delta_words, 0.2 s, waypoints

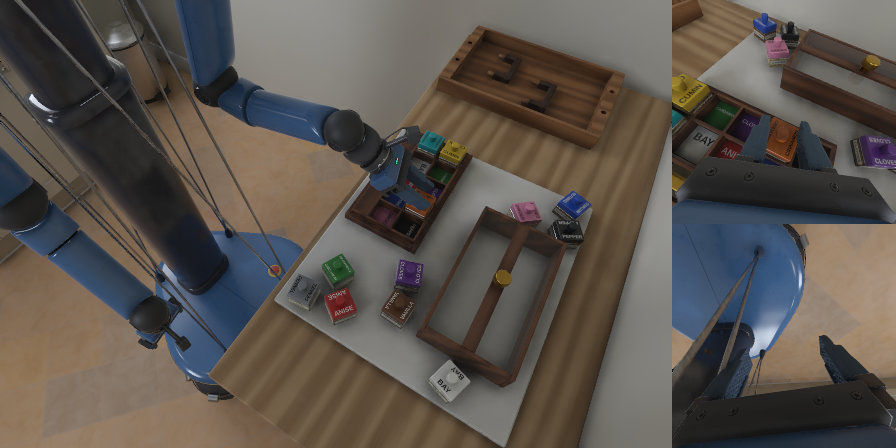R -459 1029 318, -25 95 17, -46 4 -89, 94. L 177 683 488, 75 63 -21, -27 0 -96, 39. Base. Camera 1568, -1 85 52, 100 1 0

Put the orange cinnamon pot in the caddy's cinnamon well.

R right 0 L right 0 open 3 B500500500
